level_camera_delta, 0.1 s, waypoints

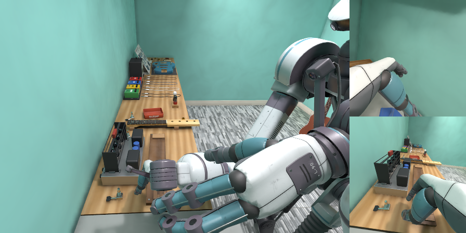R -123 643 568, -43 90 4, 11 0 99, 17, tips 21 32 153, 23 85 155, 9 55 92. L 35 233 221, -70 56 44, 56 5 83, 119, tips 21 14 152, 30 -130 154, 6 -130 154. Base. Camera 738, 1 49 87, 100 -3 0

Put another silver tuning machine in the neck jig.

R496521502501503499499t500500500i499499499m500499499 L500499501500500500500 B500501500
